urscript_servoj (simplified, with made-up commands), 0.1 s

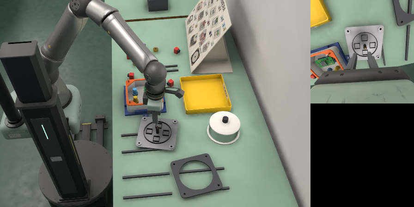R joints 83 31 -50 97 26 65 -39, -216 -443 897, 1 1 -100, -98 20 -1, 32. Torso joints 383. Base. Camera -1079 -398 1912, 67 -3 -74, -8 -100 -3
servoj([1.4547, 0.5464, -0.8773, 1.6889, 0.4519, 1.1414, -0.6847])
rq_move(181)
set_torso([0.383])
set_base([0.000, 0.000, 0.0000])

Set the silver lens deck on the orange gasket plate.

servoj([1.4963, 0.5872, -0.8595, 1.6752, 0.4831, 1.1191, -0.7005])
